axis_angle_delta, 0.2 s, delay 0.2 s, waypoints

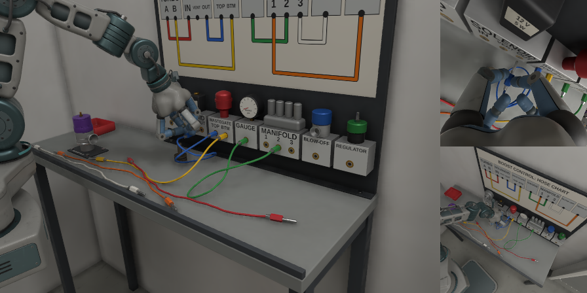R 603 62 94, 44 -4 -90, -11 -99 0, 26, tips 0 -25 161, 4 0 153, 0 20 124, -21 0 124. Base. Camera 60 -771 431, 57 74 -36, 78 -63 -5

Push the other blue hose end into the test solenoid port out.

position: 1.2 0.2 0.0; rotation: 0.13 0.11 0.98 0.3; gripper: 1.2; thumb: 0.0 1.3 -0.5; index: -0.3 0.0 -0.1; middle: 0.0 0.1 0.1; ring: 0.0 0.0 -0.1
base: 0.0 0.0 0.0
